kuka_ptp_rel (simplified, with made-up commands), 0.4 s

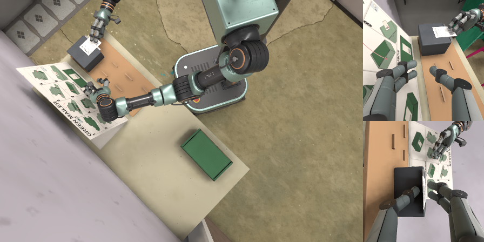R joints 11 14 59 112 -62 -111, 582 -174 943, 59 80 -5, 3 4 100, 16, tips 0 -17 146, 12 16 147, -12 16 147. L joints 32 -4 66 43 -82 18, 634 41 988, 21 -71 -67, -96 -29 0, 24, tips 0 21 145, 12 -21 147, -12 -20 146. Torso joints 841. Base. Camera 377 477 2337, -4 -12 -99, -95 31 0

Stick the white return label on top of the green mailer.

R: GRIP(4.8)
R: SET_thumb({thumb_x 0.0, thumb_y 5.6, thumb_z -0.8})
R: SET_index({index_x 0.0, index_y -2.7, index_z -0.1})
R: SET_middle({middle_x 0.0, middle_y -3.3, middle_z -0.1})
L: GRIP(24.3)
